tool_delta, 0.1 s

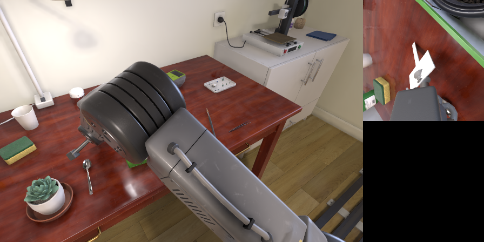R -298 535 528, -36 75 55, 82 53 -19, 40. Base. Camera 582, 1 65 76, 100 -1 0

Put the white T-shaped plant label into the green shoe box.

R494508503487490500500
